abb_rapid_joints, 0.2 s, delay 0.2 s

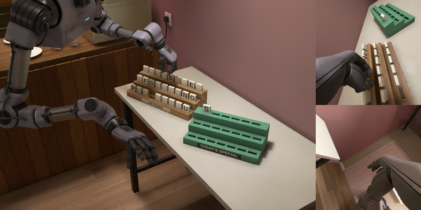R joints -22 16 126 145 50 -150, 422 -327 214, 38 -48 -79, 86 -13 49, 96, tips 15 -12 123, 26 105 124, 5 106 125, -16 106 122, -40 102 103. L joints -32 40 129 15 -71 26, 297 406 187, -22 14 -97, -97 -4 22, 16, tips 15 -31 124, 22 -62 125, 5 -62 125, -11 -41 66, -27 -38 59. Torso joints 645. Base. Camera 756 -1142 965, -27 81 -52, 96 29 -4
T_ROB_R: MoveAbsJ [-22.0,15.9,125.9,144.8,49.9,-149.8], vmax, fine, tool0;
T_ROB_R: g_MoveTo 96.0;
T_ROB_R: Set_thumb [15.0,-12.1,123.1];
T_ROB_R: Set_index [25.9,105.4,124.4];
T_ROB_R: Set_middle [5.0,106.3,125.3];
T_ROB_R: Set_ring [-16.1,106.2,121.7];
T_ROB_R: Set_little [-39.7,102.0,103.2];
T_ROB_L: MoveAbsJ [-32.3,40.4,128.9,15.3,-70.7,26.2], vmax, fine, tool0;
T_ROB_L: g_MoveTo 15.8;
T_ROB_L: Set_thumb [14.8,-31.5,124.2];
T_ROB_L: Set_index [21.8,-62.3,125.1];
T_ROB_L: Set_middle [5.0,-62.3,125.1];
T_ROB_L: Set_ring [-11.4,-40.6,65.7];
T_ROB_L: Set_little [-27.1,-37.6,59.1];
Set_torso [645.5];
Set_base [0.0,0.0,0.0];

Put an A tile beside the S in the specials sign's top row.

T_ROB_R: MoveAbsJ [-22.0,15.8,125.9,144.6,49.9,-149.8], vmax, fine, tool0;
T_ROB_L: MoveAbsJ [-42.9,40.7,126.6,-7.1,-86.3,63.8], vmax, fine, tool0;
T_ROB_L: g_MoveTo 15.5;
T_ROB_L: Set_thumb [14.9,-32.0,124.2];
T_ROB_L: Set_index [21.7,-61.9,125.1];
T_ROB_L: Set_middle [5.0,-61.9,125.0];
T_ROB_L: Set_ring [-11.5,-40.5,65.8];
T_ROB_L: Set_little [-26.6,-37.7,58.7];
